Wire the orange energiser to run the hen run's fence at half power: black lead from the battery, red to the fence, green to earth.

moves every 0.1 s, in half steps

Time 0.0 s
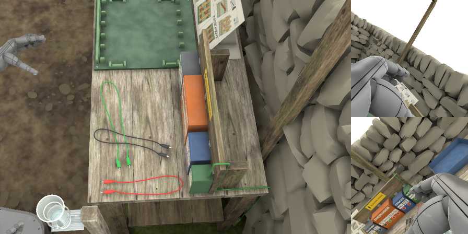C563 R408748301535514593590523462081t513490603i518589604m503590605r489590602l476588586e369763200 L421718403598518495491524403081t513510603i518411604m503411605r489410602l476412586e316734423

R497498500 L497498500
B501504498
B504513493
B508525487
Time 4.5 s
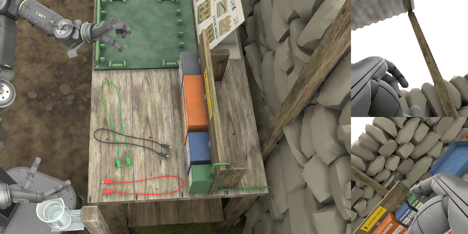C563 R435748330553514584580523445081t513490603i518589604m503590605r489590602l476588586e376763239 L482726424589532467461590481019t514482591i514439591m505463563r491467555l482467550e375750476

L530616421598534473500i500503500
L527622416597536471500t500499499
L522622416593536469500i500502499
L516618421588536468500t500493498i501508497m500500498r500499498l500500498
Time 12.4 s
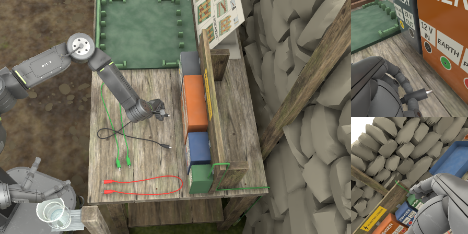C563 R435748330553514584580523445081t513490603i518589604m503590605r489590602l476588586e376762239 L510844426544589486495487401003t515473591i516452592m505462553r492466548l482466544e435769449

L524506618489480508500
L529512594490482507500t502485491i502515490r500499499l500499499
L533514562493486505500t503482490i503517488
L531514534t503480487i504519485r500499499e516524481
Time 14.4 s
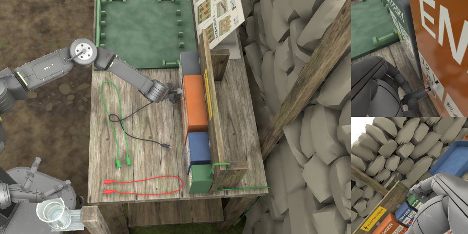C563 R435748330553514584580523445081t513490603i518589604m503590605r489590602l476588586e376762239 L521847447542589484506480402003t515473591i515452592m505462552r491463546l481464542e436774447

hold
Lt502484491i504516489m500500501r500500501
Lt502481489i504518487
Lt503479487i505520484
Lt503476484i505522481
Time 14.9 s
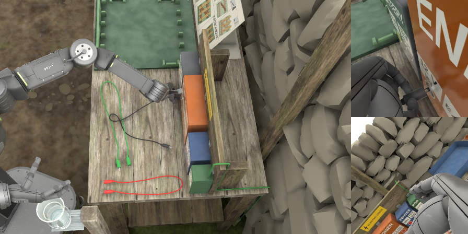C563 R435748330553514584580523445081t513490603i518589604m503590605r489590602l476588586e376762239 L522847447542589484506480402003t515473590i515452592m505462553r491463547l481464543e437775447

Lt504474482i506524479
L500496497499500496500t504473480i506524477
L502496496500498490500
L505496494500496483500
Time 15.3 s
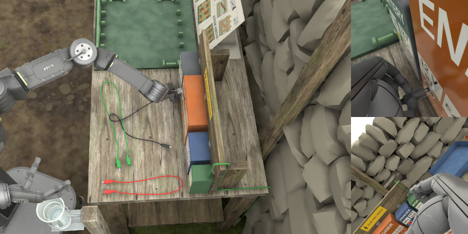C563 R435748330553514584580523445081t513490603i518589604m503590605r489590602l476588586e376763239 L522847447543589484506480402003t515472591i515452593m505462553r491463547l481464543e436775447

L507496493502496479500
L510496493501496480500
L511496495500498486500t505475481i507526476
L514494495
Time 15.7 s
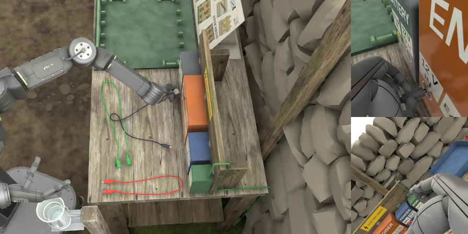C563 R435748330553514584581523445081t513490603i518589604m503590605r489590602l476588586e376763239 L523847447554583486507479402002t513471590i515450593m505462553r491463547l481464543e435775448

L517494496
L519496496
L522496497t506474481i507528476
L519494496
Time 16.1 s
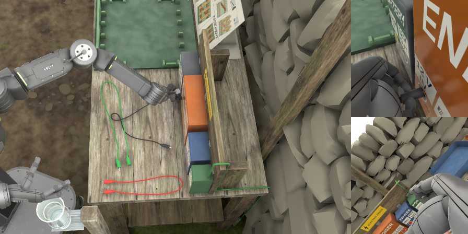C563 R434748330553514584580523445081t513490603i518589604m503590605r489590602l476588586e376763239 L525847447554583486507479402002t512470590i515450593m505462553r491463547l481464543e436776447

hold
hold
L500500500500500500500
L502500499
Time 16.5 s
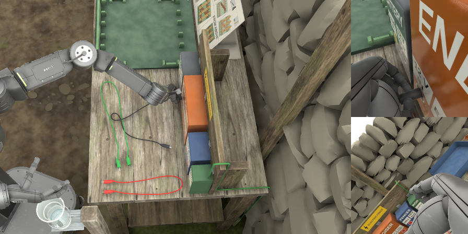C563 R434748330553514584580523445081t513490603i518589604m503590605r489590602l476588586e376763239 L525847446554583486507479402001t510469589i515449593m505462553r491463547l481464543e437776446

L502500499500502500500
hold
hold
hold
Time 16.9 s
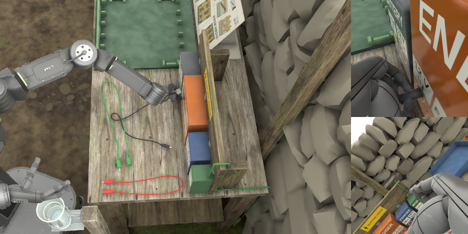C563 R435748330553514584580523445081t513490603i518589604m503590605r489590602l476588586e376763239 L525847446554583486507479402001t510469589i515449593m505462553r491463547l481464543e437776447

L497498495
L491498494
hold
L492496496
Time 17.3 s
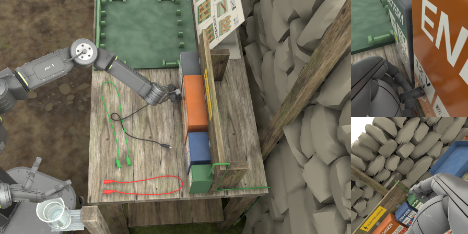C563 R435748330553514584580523445081t513490603i518589604m503590605r489590602l476588586e376763239 L525847446554583486507479402001t512469590i515449593m505462553r491463547l481464543e436775448

L493496497502502499500
hold
hold
L496496498
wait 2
